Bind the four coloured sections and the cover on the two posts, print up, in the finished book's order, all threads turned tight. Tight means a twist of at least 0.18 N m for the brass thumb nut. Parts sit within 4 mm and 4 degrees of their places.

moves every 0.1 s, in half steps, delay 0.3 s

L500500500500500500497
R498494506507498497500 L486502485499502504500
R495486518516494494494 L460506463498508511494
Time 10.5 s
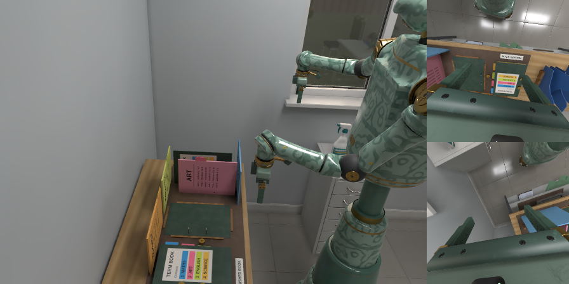C531 R621683681499600500485500401110e684627644 L552704502501600500485500401110e619654477

R493476529524488490500 L437510440495512518500
R491472535531486487496 L423512428495514525494
R489468538533486486500 L419512423494516530500
R490466539533486486497 L422510423495518533492
R490464539533486486500 L428506427494520534500
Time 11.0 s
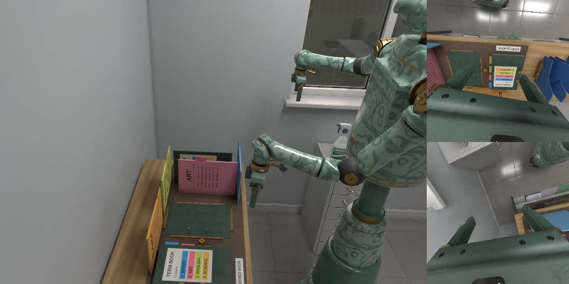C531 R620680685504599513491513401100e683625646 L543706494492600497480495402095e615654471

R490464539534486485496 L437502433494520534493
R490462537534486485500 L445496439496520534500
R488460535534488485497 L453492441496522534491
R488458533533488486500 L460486444499524533500
R489456531534486485496 L467480446500526532490
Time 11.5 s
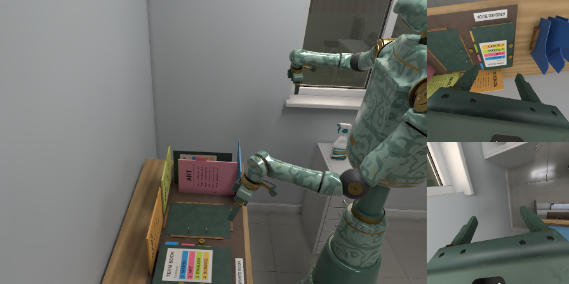C531 R617671695513589543507543410093e679621648 L524708475464593495467483407080e612652454

R488456528534486485500 L474470446503528528500
R487454527534488485497 L478460447504528527488
R486452524534490485500 L484444446504530522500
R485450522534490485496 L486428445506534516489
R485450519534490485500 L489416444506534509500
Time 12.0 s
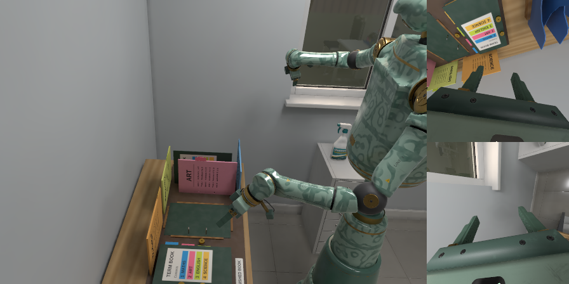C531 R613660704517570570523566428083e675618650 L515702460440580506453472416050e615651437

R484448516536490483496 L493408447506532502496
R484446513534492482500 L495402451506530494500
R483444510534492482497 L496402456505528489500
R480444508536494483500 L495400458505526486500
R481444504536494483496 L498400457503524485500
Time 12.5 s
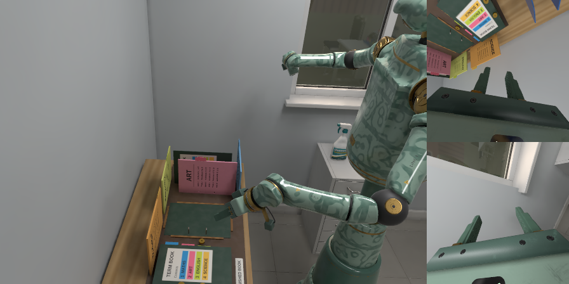C531 R609647709519542589539580454075e671618650 L512682446438573528434470431034e617641416

R481442499536494483500 L498398457502522482500
R481440497536494483496 L498398457502520479500
R478440493536496483500 L499398458500518478500
R479440488536498483496 L500400457497516479500
R478442485536500483500 L501408460498514482500
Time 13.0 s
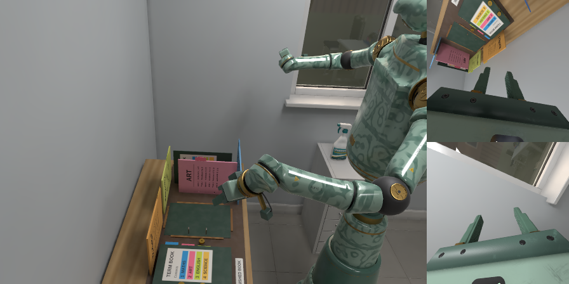C531 R604632710518509598554583483064e667619649 L510656435455579542418482446034e608624408

R479442481536500483497 L503416463498510482500
R479442478536500483500 L505432472498508484500
R479440474537500481496 L506444477498506489500
R477442470536500483500 L506464487498504492500
R478442468536502483496 L504484493
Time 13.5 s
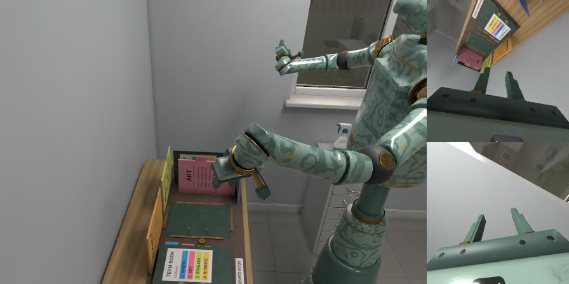C531 R599617706516475596566575508057e662619649 L511632425475585546410497457034e595605411

R477444465537502484500
R475444462537504484496
R475448459536504486500
R476448457536504486497
R475452454536506486500e482484502
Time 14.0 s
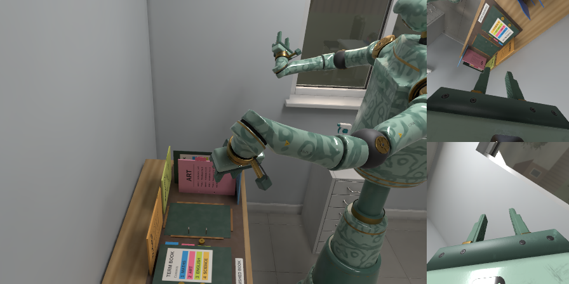C531 R593602698511444582576558529045e658618648 L512626422480586547409501459034e590596415

R476452450538506487496
R476454450538506487500
R475456447538508487496
R475460444537508489500
R475464444537508491500
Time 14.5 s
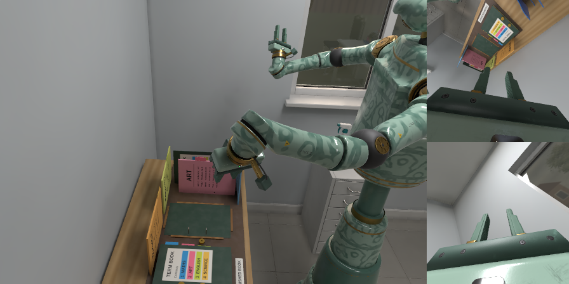C531 R586589686507419559584536540038e653615648 L512626422480586547409501459034e590597415

R474466442537508491500
R474470442537510491500
R474472439537510491500
R475476437539510492500
R475480437538510494500
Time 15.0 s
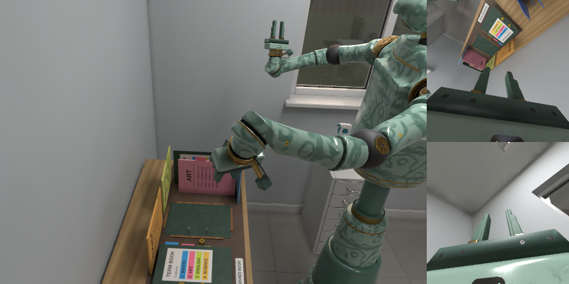C531 R579580671502404529590515541034e648612648 L512626422480586547409501459034e590597415

R475482437539510495500
R473486436538510497500e475478495
R473490436538510497500
R473494436537512499500
R475498437539512500500
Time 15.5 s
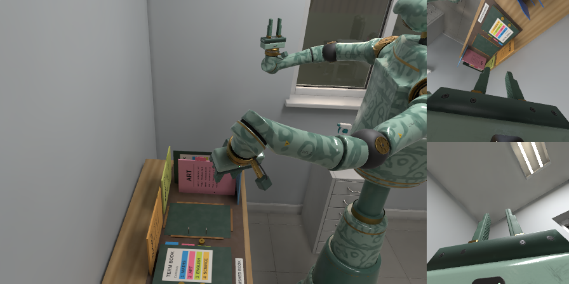C531 R572574655498400495594497534034e642609647 L512626422480586547409501459034e590597415

R475500437538510501500
R475502437539510502500
R474506439538510504500
R473510440538510504500
R471514439538510504500
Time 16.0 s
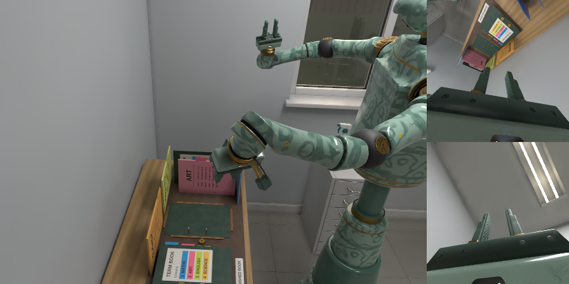C531 R565574638497407463597488522034e636604645 L512626422480586547409501459034e590597415

R472514442538510504500
R472516445538508504500
R471518447537508506500
R470520448539508507500
R467520449539508507500e465470476
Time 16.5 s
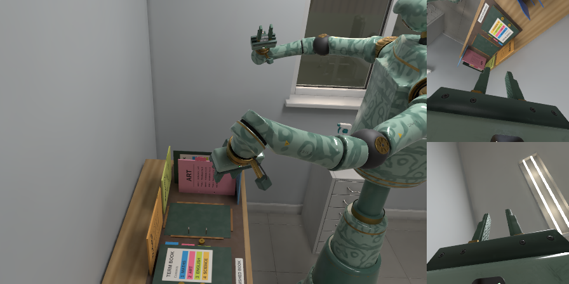C531 R558577622495425434599487508034e628599641 L512626422480586547409501459034e590597415

R468520452538508509500
R469522453538508509500
R470522458536508507500
R473520465532506507500 L502498501
R477516470525504505500
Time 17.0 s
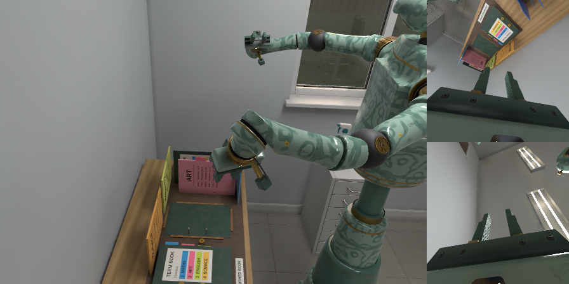C531 R549582609494451413600493497034e620593635 L512626422480586547409501459034e590596415

R480512477521504505500
R487508487513502502500
R496504495506502502500
hold
hold
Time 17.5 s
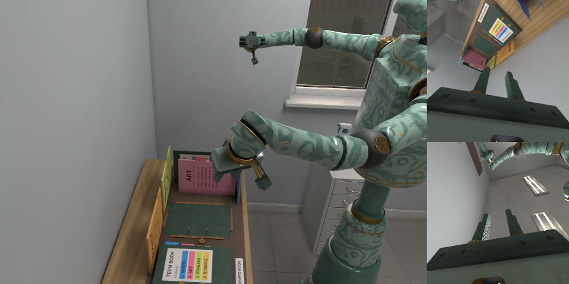C531 R543587601492473404600500492034e614589630 L511626422480586547409501459034e590596415

hold
R501498498
hold
hold
hold
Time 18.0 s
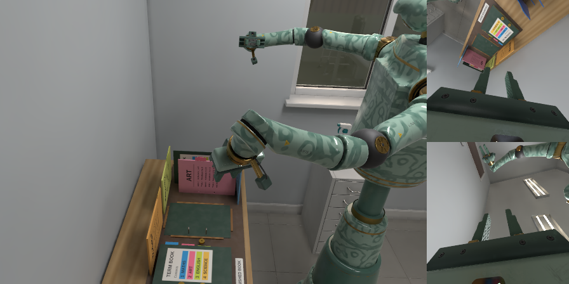C531 R543587601492474404600501491034e614589629 L512626422480586547409501459034e590596415

hold
hold
hold
R503500499
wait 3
B501500499
B503500495
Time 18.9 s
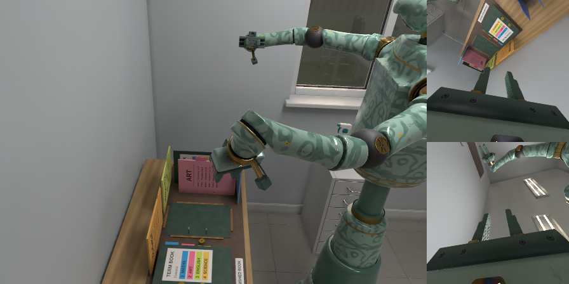C531 R543587600492474404600500491034e614588630 L512626422480586547409501459034e590596415

B506501489
B510502483
B513502478
B516502474
B518502470
B520502466
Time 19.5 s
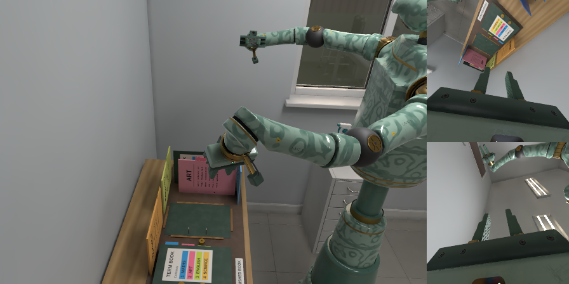C531 R543587604489474404599501488034e615588631 L507626427481586547408501461034e585596417

R502498501 B522502463
B524503460
B525503459
B526503457
B526503458
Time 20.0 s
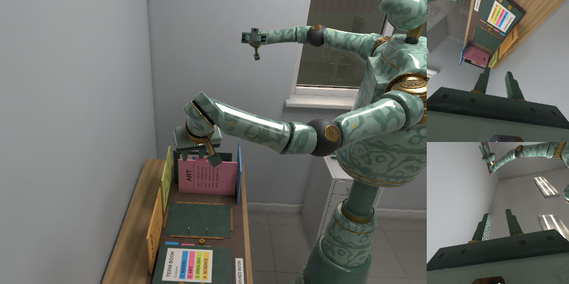C531 R544587618478474406597501477034e619588637 L488626446487586549404501472034e565596428

B525503458
B524502460
B523502461
B521503465
B519503468
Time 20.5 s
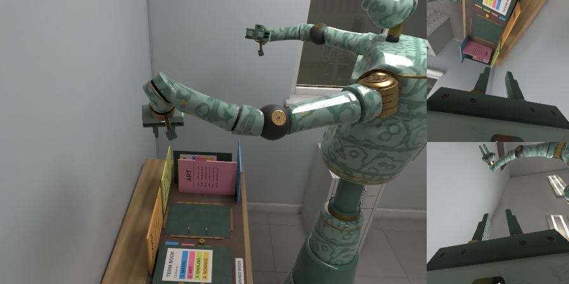C531 R547587637464474410593500463034e624588644 L465626475494586550401501487034e539596446

B517502472
B514501476
B511501481
B508501487
B505501492
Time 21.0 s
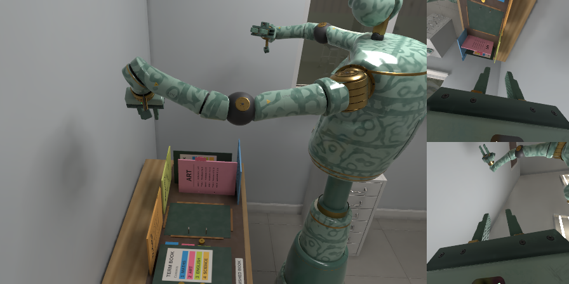C531 R552587652453474415587500451034e630588650 L451626502501586551400501499034e520596463

hold
hold
hold
hold
hold
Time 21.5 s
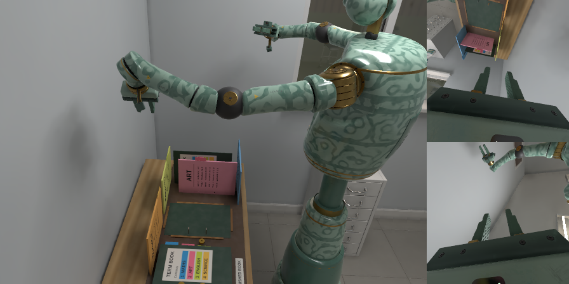C531 R554587658450474418585500448034e632588652 L447626512503586551400501504034e514596470

hold
hold
hold
hold
hold
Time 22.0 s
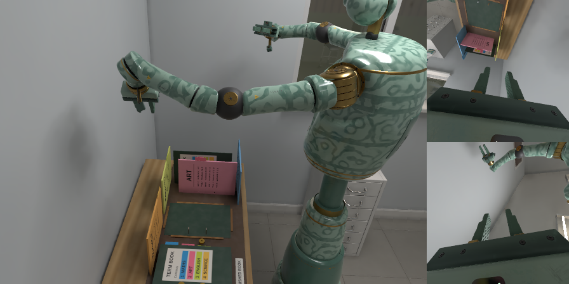C531 R554587657450474418585501448034e632588651 L447626512503586551400501504034e515596470

hold
R500502500 L500502500
R501506498e502510501 L501508498e500508500
R501514498e503520502 L501514498e499518502
R503520499e503526502 L503520499e499526502
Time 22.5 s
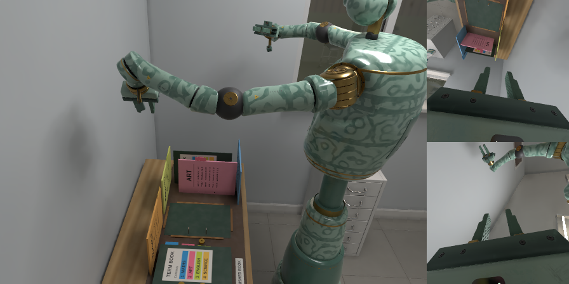C531 R554587657450474418585501448034e632588651 L447626512503586551400501504034e515596470

R502526501e502532501 L502526501e499530502
R500532500e502536501 L500532500e499534502
R500542500e502546501 L501542498e499544502
R501544498e502550501 L500546500e499548502
R501550498e502554501 L500550500e500552500
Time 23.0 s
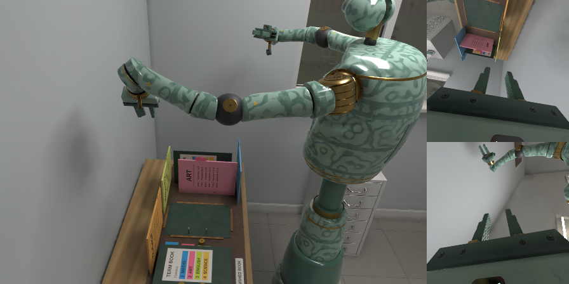C531 R555593657450474418585501448034e632593652 L447632512503586551400501504034e515601470

R501556498e500556500 L503556499e500556500
R502554501e498552499 L503552499e501552498
R502546501e500546500 L501546498e500546500
R501538498e502542501 L501538498e498540499
R501538498e503540502 L501538498e500540500
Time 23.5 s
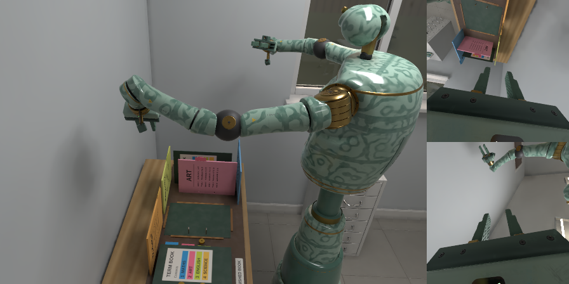C531 R554606657450474418585501448034e632607652 L447645512503586551400501504034e515614470

R503538499e502540501 L501538498e498542499
R502540501e502542501 L500542500e500544500
R500540500e503544502 L500540500e498544499
R500544500e503546502 L500542500e498546499
R501544498e503546502 L501544498e498548499
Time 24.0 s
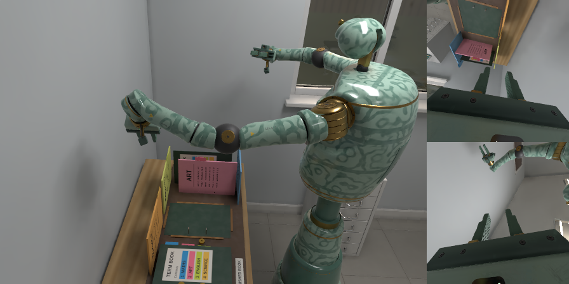C531 R554617657450474417585501448034e633618652 L447656511503586551400501504034e515625470

R501544498e503544502 L503544499e498548499
R501540498e502542504 L502542501e498544499
R500540500e502542504 L500540500e498544499
R500544500e504546505 L500542500e498546499
R502544501e504546505 L501544498e498548499
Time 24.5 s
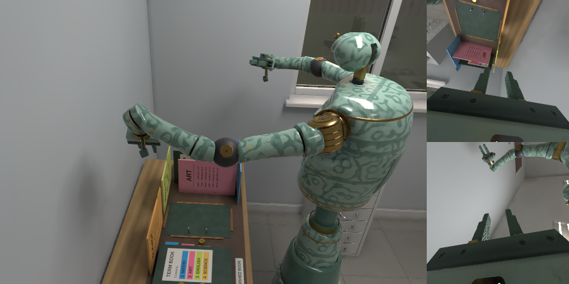C531 R554628657450474418585501448034e633630653 L447667512503586551400501504034e514638470

R502540501e504540505 L501540498e498544499
R503538499e504538505 L501536498e497542498
R501538498e506540506 L501538498e498542496
R501540498e506542506 L500540500e498544496
R500542500e504544505 L500544500e498546496
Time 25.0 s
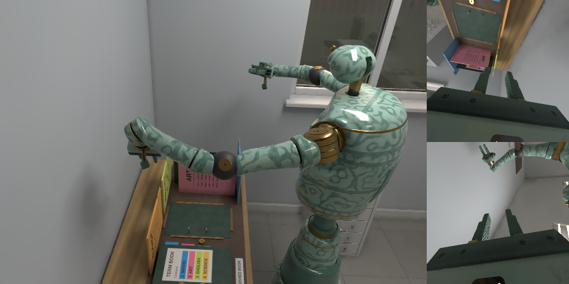C531 R554639657450474418585501448034e634641654 L447678512503586551400501504034e514650469

R500540500e506542506 L502540501e497546498
R500542500e506542506 L503542499e498546496
R502538501e506538506 L501538498e497542498
R503536499e506538506 L501536498e497542498
R501536498e507538507 L500536500e496540495
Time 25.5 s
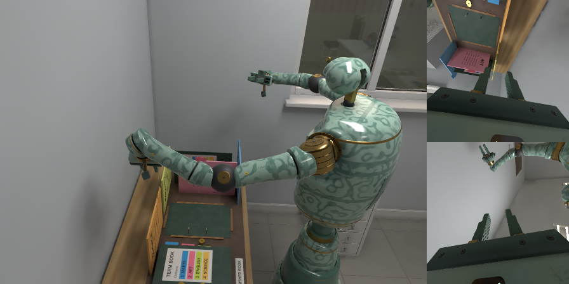C531 R554650657450474418585501448034e635652655 L447689512503586551400501504034e513661468

R500540500e507542507 L502540501e496544495
R500542500e507544507 L500542500e496546495
R500542500e507542507 L501542498e496546495
R501542498e507542507 L501542498e496546495
R503540499e507542507 L503540499e496544495
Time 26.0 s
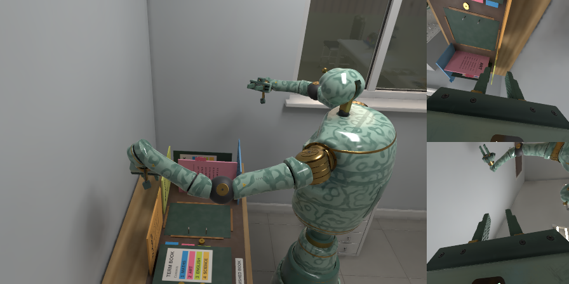C531 R554661657450474418585501448034e637662657 L447699512503586551400501504034e513673467

R503534499e507538507 L503536499e496540495
R500534500498500499500e506536506 L500532500e496536495
R500532500e506536509 L501534498e494536494
R500536500e506540509 L500536500e496540492
R503538499e508544510 L503540499e496544492
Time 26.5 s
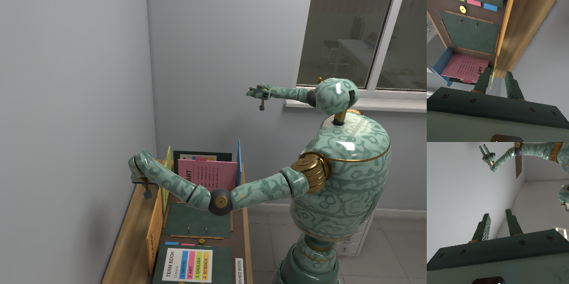C531 R554671657450474418585501448034e638673659 L447710512503586551400501504034e512684466

R501538498e509544508 L501536498e496542492
R503536499e508544510 L501536498e496540492
R503534499e508542510 L503534499e494540491
R501528498e508540510 L503528499e494536491
R501520498e507534507 L501520498e494528494
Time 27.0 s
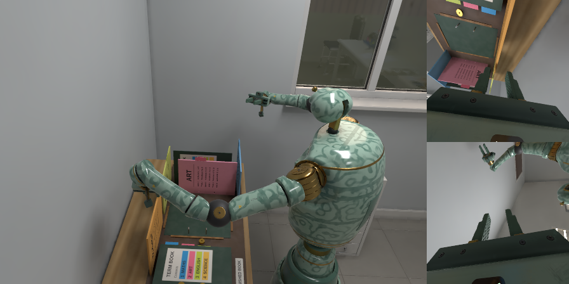C531 R554681657449474418585500448034e640684661 L447719511503586551400501503034e511695464

R503512499502500501500e504524505 L501512498e496516495
R504506498e503516502 L501506498e498506496
hold
hold
hold
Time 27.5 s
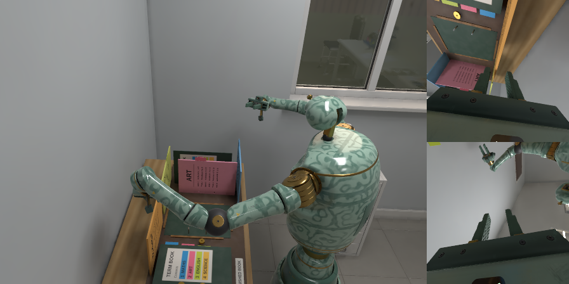C531 R554686657450474418585501448034e642693663 L447725511503586551400501503034e510703462

hold
L501528503
L498554506
L498574506
L499578502
L501574498
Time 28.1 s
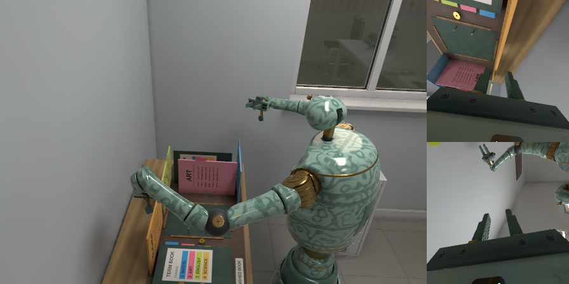C531 R555686657450474418585501448034e643694663 L447727512503586551400501504034e510704461

L503562499
L502550501
L500536500
L501520498500500500500
hold
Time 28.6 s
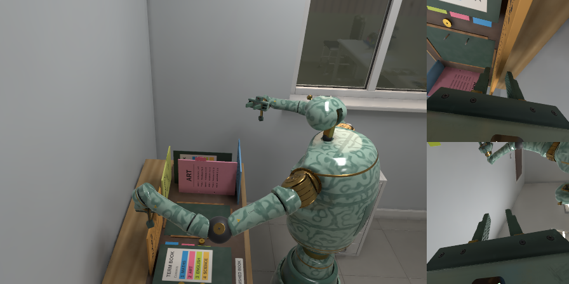C531 R554687657450474418585501448034e643694663 L447746512503586551400501504034e513712461

hold
L500500500500500500466
hold
hold
hold
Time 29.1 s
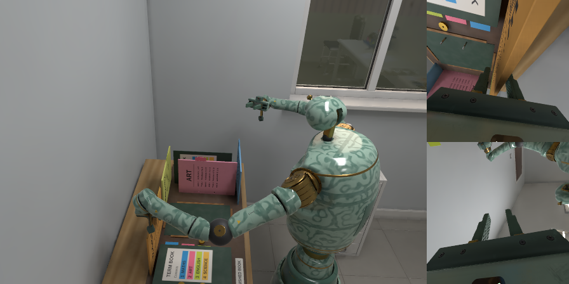C531 R555687657450474418585501448034e643694663 L447751512503586551400501504034e513715462

hold
hold
L496468499
L487434501
L488402507500504500500
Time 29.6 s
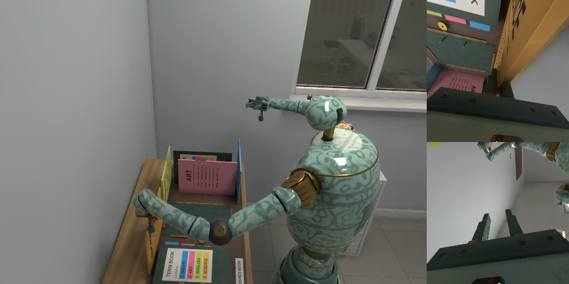C531 R554687657450474418585501448034e643694663 L447751512502586551400501503007e513715462

L500392514500506500500
L517394528502508501500
L532400541502510501500
L542410555502512501500
L546418567503512502500
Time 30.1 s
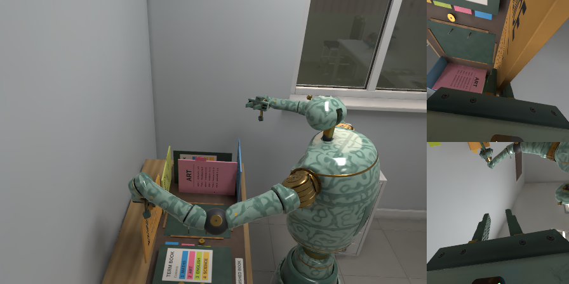C531 R554687657450474418585500448034e643694663 L445732514505586550400502506007e509706465

L547424577505510503500
L546428579505510503500
L547430580507510504500
L549434581507508504500
L550438582507508504500
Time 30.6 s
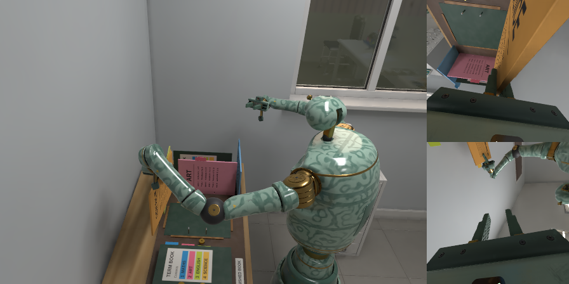C531 R554687657450474418585500448034e643694663 L456710531508586551401500516007e507698469

L550440582505508503500
L555442583505510503500
L559446584505510503500e498480557
L562456583503510502500
L567464584502510501500
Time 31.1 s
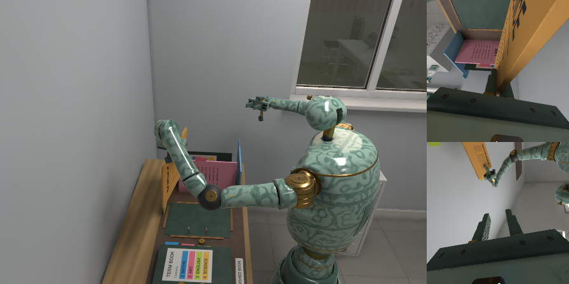C531 R554687657450474418585500448034e643694663 L468695553509584554403496523007e504691480

L568474585500510500500
L571480584500512500500
L573486581498512499500
L576488580498512499500
L577492579497510501500e520492571
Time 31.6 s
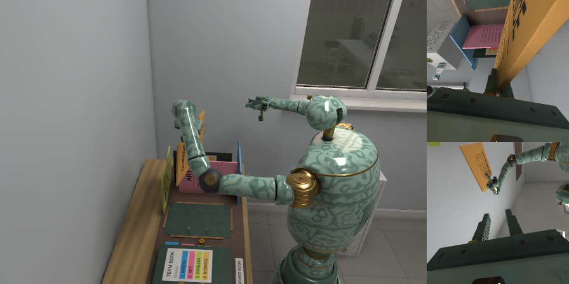C531 R554687657450474418585500448034e642694663 L484686575513583554405494532007e504686495

L580494578497512501500
L582496575496512499500
L583496573497510498500
L584496572497510498500
L582496568497510498500
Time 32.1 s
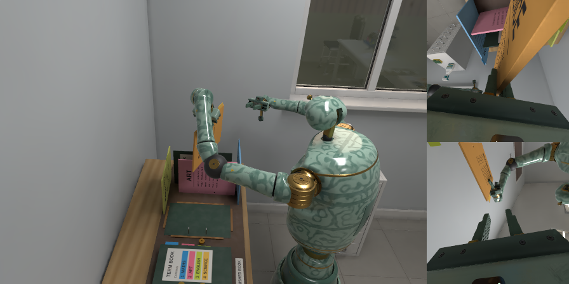C531 R554687657450474418585500448034e642694663 L504684597519585549409496542007e509682513

L578496560497510498500
L568496549498508499500
L555496537497506501500
L541496528498504499500
L526496515
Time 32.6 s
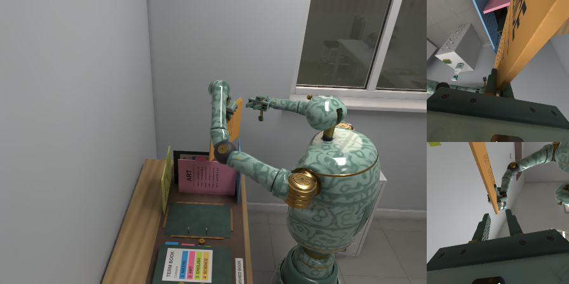C531 R554687657450474418585500448034e643694663 L524684615525586544413499550007e518678530

hold
hold
hold
hold
hold
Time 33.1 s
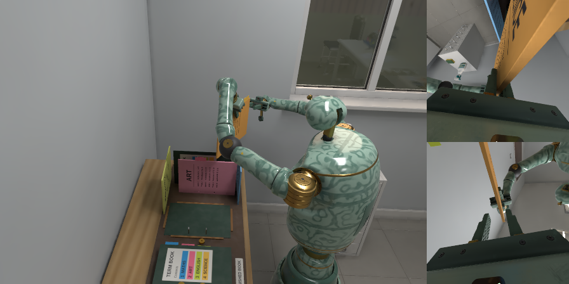C531 R554687657450474418585500448034e642694663 L532684620526586543415500552007e523676537

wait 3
L502494497
hold
hold
L501498498
R499496494
R491484477499502502500
